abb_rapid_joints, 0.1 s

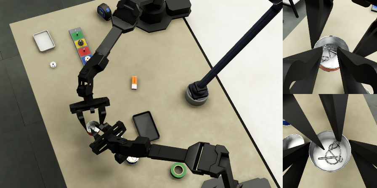R joints 44 50 47 37 53 116, 478 64 899, 4 71 -71, 100 2 8, 54. L joints 36 21 100 65 23 99, 474 80 909, 36 -70 -61, -89 -45 -1, 20. Camera 612 678 2445, -21 -40 -89, -95 29 9
T_ROB_R: MoveAbsJ [43.7,49.6,47.0,36.9,53.3,116.2], vmax, fine, tool0;
T_ROB_R: g_MoveTo 53.6;
T_ROB_L: MoveAbsJ [35.9,20.8,100.0,65.0,23.1,99.3], vmax, fine, tool0;
T_ROB_L: g_MoveTo 20.3;

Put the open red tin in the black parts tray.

T_ROB_R: g_MoveTo 49.0;
T_ROB_L: MoveAbsJ [35.9,20.4,100.0,61.5,24.4,103.5], vmax, fine, tool0;
T_ROB_L: g_MoveTo 20.2;
